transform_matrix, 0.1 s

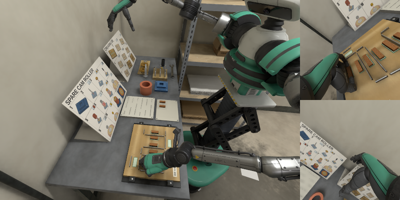R 655 -159 433, -3 1 -100, 100 0 -3, 96, tips 15 -12 123, 21 106 124, 4 106 125, -13 107 122, -28 104 102. L 480 379 21, 0 0 -100, -100 8 0, 22, tips 17 -21 107, 17 -71 108, 6 -45 63, -10 -43 56, -22 -42 51. Base. Camera 507 624 657, -1 -73 -68, -100 -1 3
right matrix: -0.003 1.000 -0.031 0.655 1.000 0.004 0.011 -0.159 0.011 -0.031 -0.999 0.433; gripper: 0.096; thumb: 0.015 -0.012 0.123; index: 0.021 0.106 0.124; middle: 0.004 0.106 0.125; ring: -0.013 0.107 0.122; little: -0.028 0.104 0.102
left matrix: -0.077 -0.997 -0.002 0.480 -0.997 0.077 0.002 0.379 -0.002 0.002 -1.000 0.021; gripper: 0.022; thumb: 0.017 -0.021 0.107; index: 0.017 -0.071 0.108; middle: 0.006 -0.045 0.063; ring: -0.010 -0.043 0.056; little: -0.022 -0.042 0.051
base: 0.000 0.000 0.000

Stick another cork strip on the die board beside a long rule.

right matrix: -0.003 0.999 -0.032 0.656 1.000 0.003 0.011 -0.159 0.011 -0.032 -0.999 0.432
left matrix: -0.077 -0.997 -0.003 0.480 -0.997 0.077 0.003 0.379 -0.003 0.003 -1.000 0.021; gripper: 0.024; thumb: 0.016 -0.019 0.107; index: 0.017 -0.073 0.108; little: -0.021 -0.041 0.051
